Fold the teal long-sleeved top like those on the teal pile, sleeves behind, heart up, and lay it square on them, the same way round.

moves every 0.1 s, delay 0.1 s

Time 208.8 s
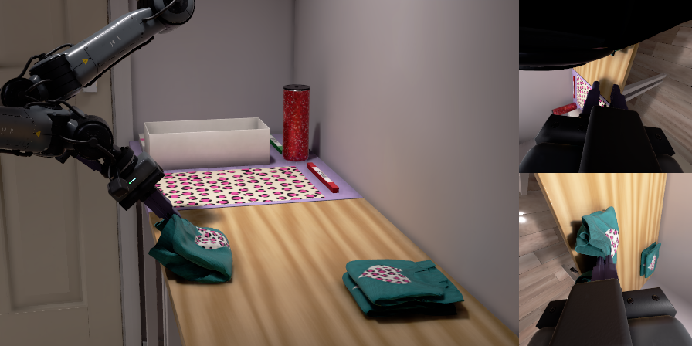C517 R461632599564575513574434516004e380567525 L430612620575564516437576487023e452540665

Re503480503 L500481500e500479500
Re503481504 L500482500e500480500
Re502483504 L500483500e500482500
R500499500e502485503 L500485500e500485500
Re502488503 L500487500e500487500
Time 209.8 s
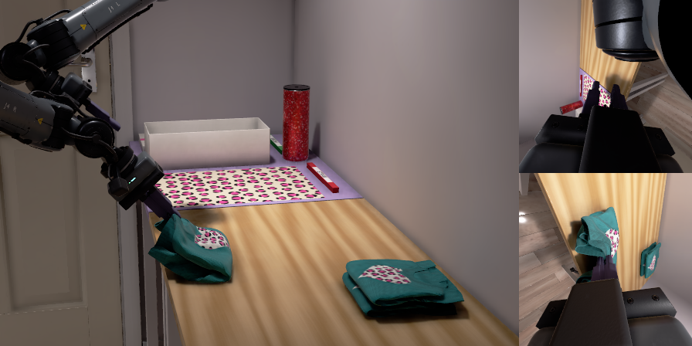C517 R461632600564575514574434516004e382552528 L430597621575564516437577487023e452524665

hold
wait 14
R506495501499500506500
R511490502498500512500
R514488503497500513500
R513489503497500513500
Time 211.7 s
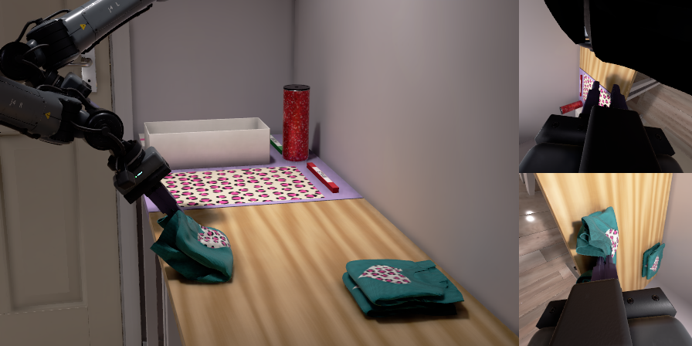C517 R463630600557581513579441517004e384552529 L430597621575564516437577487023e452524665

R514491504497500514500
R516492504497500514500
R516493503497500514500
R514492503497500513500
R512491502497500512500
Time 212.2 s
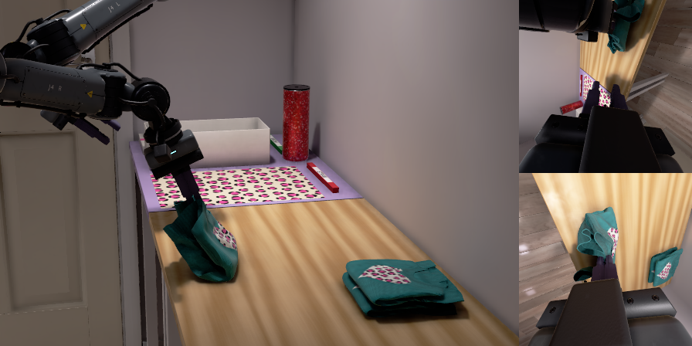C517 R471625601535593508591464519004e393552536 L430597621575564516437577487023e452524665

R511489502497500511500
R510489501498500510500
R510488501498500510500
R508487499498500508500
R506484497499500505500
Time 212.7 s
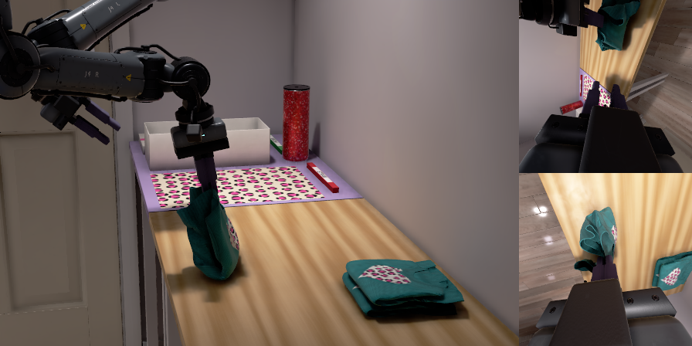C517 R477619602515599504597485521004e404550543 L430597621575564516437577487023e452524665

R503483496499500505500
R504484496499500505500
R503490498
hold
hold
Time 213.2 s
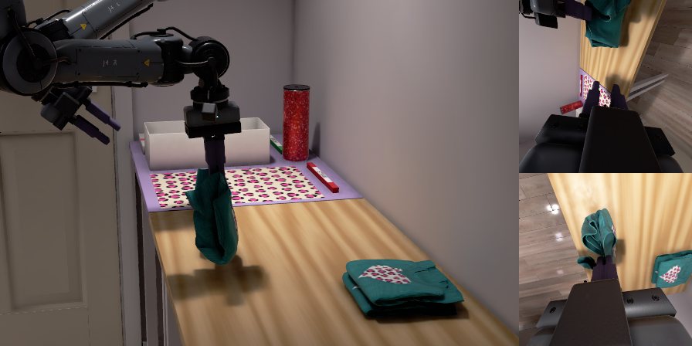C517 R480611601507600502598493521004e409549543 L430597621575564516437577487023e452524665

hold
hold
hold
hold
hold
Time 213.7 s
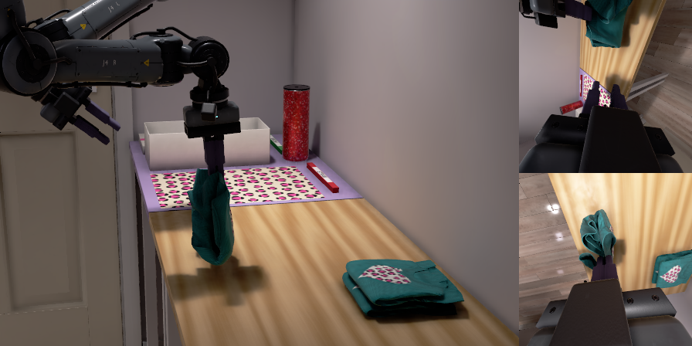C517 R479612601507600502598493521004e409549543 L430597621575564516437577487023e452524665

hold
hold
hold
hold
hold
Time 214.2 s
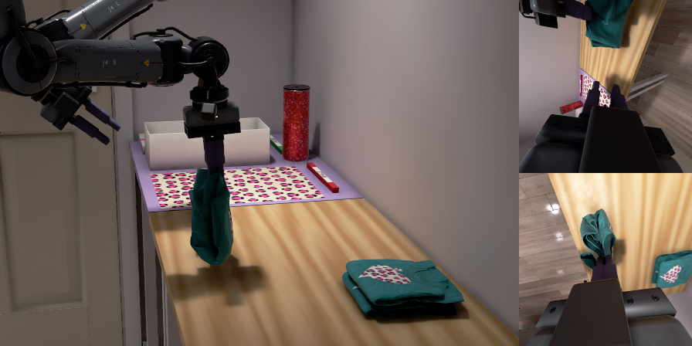C517 R479612601507600502598493521004e409549543 L430597621575564516437577487023e452524665

hold
hold
hold
hold
hold
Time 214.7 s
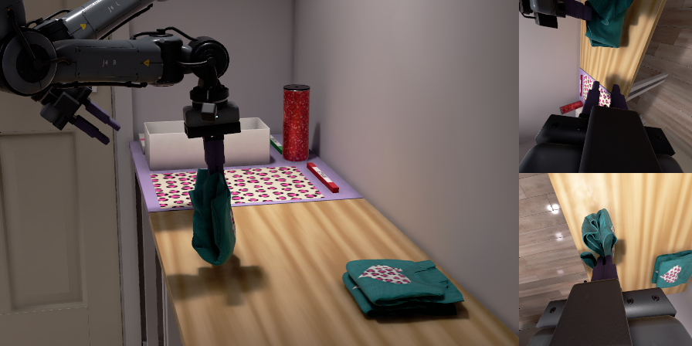C517 R479612601507600502598493521004e409549543 L430597621575564516437577487023e452524665

hold
hold
hold
hold
hold
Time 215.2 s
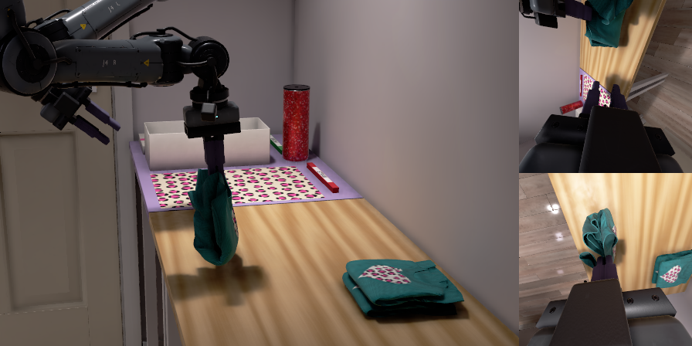C517 R479612601507600502598493521004e409549543 L430597621575564516437577487023e452524665

hold
hold
hold
hold
hold
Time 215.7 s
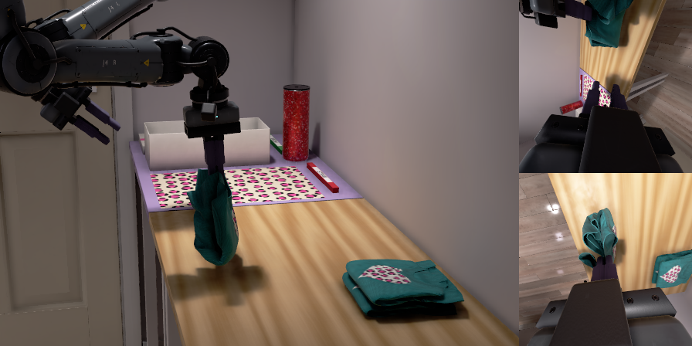C517 R479612601507600502598493521004e409549543 L430597621575564516437577487023e452524665

hold
hold
hold
hold
hold
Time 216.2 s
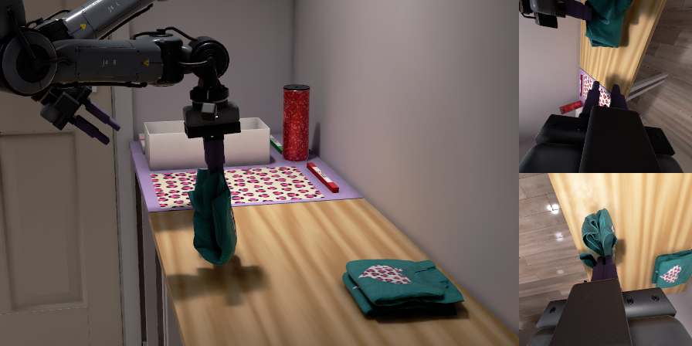C517 R479612601507600502598493521004e409549543 L430597621575564516437577487023e452524665

hold
hold
hold
hold
hold
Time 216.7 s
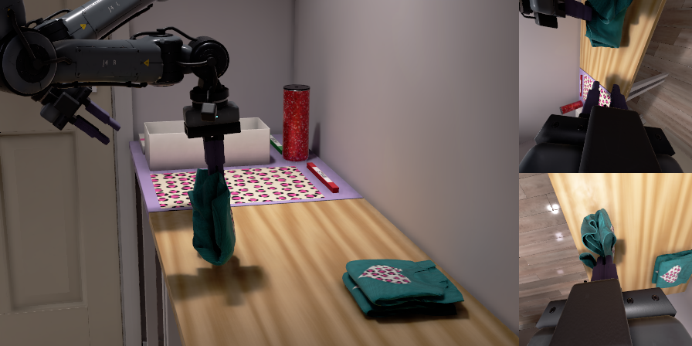C517 R479612601507600502598493521004e409549543 L430597621575564516437577487023e452524665

hold
hold
hold
hold
hold
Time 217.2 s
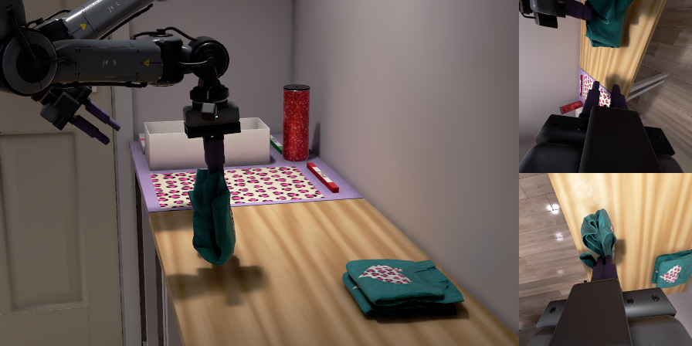C517 R479612601507600502598493521004e409549543 L430597621575564516437577487023e452524665

hold
hold
hold
hold
hold
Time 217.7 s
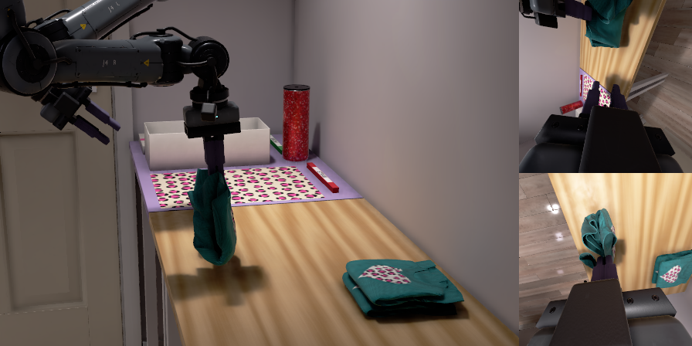C517 R479612601507600502598493521004e409549543 L430597621575564516437577487023e452524665

hold
hold
hold
hold
hold
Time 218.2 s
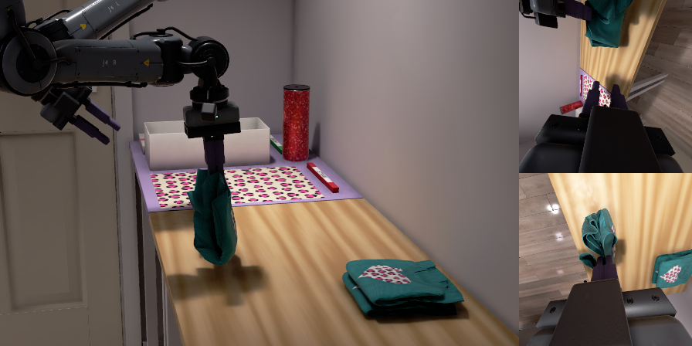C517 R479612601507600502598493521004e409549543 L430597621575564516437577487023e452524665

hold
hold
hold
hold
hold
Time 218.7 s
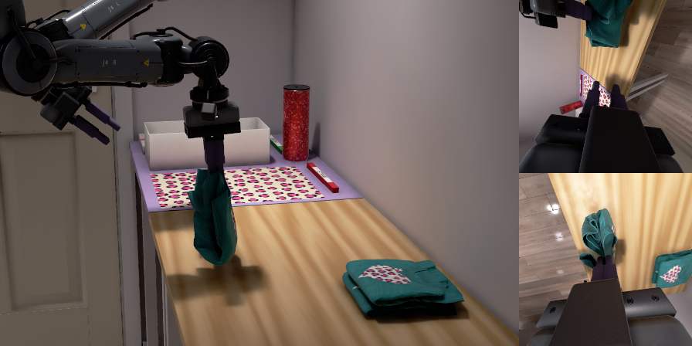C517 R479612601507600502598493521004e409549543 L430597621575564516437577487023e452524665

hold
hold
R500499498500507500500
R500498495501514500500
R500498493501516500500
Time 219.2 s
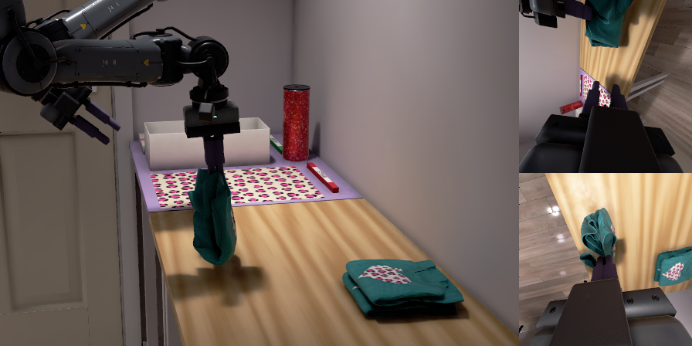C517 R479611600507600502599493514004e409550542 L430597621575564516437577487023e452524665

R499499493501517500500
R500499494501517500500
R500499493501516500500
R499498493501517500500
R499498493501517500500
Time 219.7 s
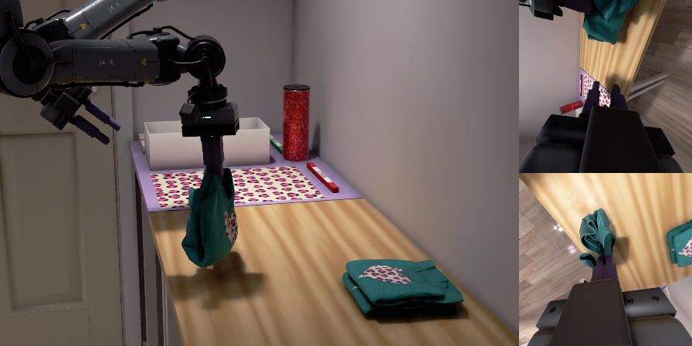C517 R479611596508600502597493478004e408550541 L430597621575564516437577487023e452524665

R499499494502517500500
R500499493502518500500
R499498493501518500500e500500503
R500498493501517500500e501500503
R500499494501517500500
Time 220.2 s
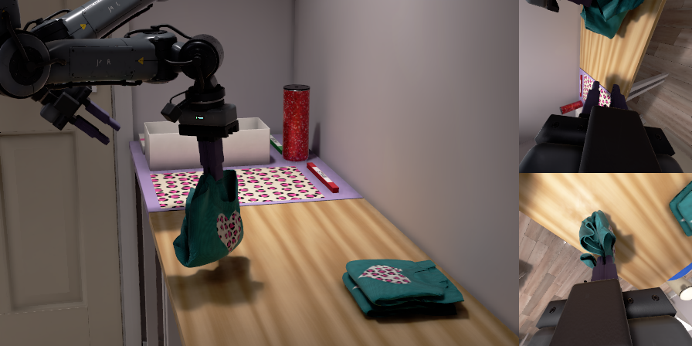C517 R479610592509600502587493450004e407550541 L430597620575564516437577487023e452524665

R499499493501517501500
R499498493502517500500
R500498493502517500500
R499499493501517500500
R500498494501517500500
